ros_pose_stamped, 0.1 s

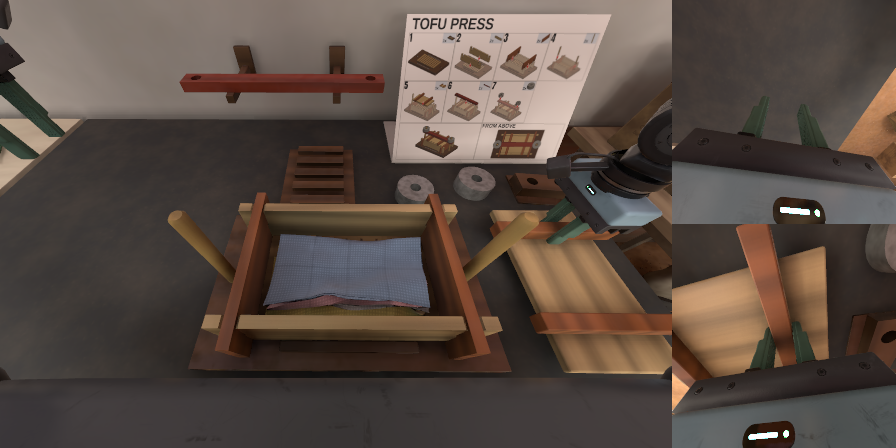R 460 -396 53, -1 0 -100, 100 -1 -1, 24. L 509 416 213, -1 -1 -100, -100 2 1, 40. Base. Head 0 55. Camera 228 0 407, 57 0 -82, 0 -100 0
right_pose: {position: {x: 0.4601, y: -0.3961, z: 0.0533}, orientation: {x: -0.711, y: -0.703, z: 0.003, w: 0.004}}
right_gripper: {position: 0.0237}
left_pose: {position: {x: 0.5095, y: 0.4160, z: 0.2127}, orientation: {x: 0.701, y: -0.713, z: 0.000, w: 0.006}}
left_gripper: {position: 0.0404}
base: {forward: 0.0000, left: 0.0000, turn_left: 0.000}
head: {pan: -0.001, tilt: 0.959}

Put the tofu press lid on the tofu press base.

right_pose: {position: {x: 0.4596, y: -0.3962, z: 0.0642}, orientation: {x: -0.711, y: -0.703, z: 0.007, w: 0.006}}
right_gripper: {position: 0.0000}
left_pose: {position: {x: 0.5094, y: 0.4162, z: 0.2125}, orientation: {x: 0.701, y: -0.713, z: 0.000, w: 0.006}}
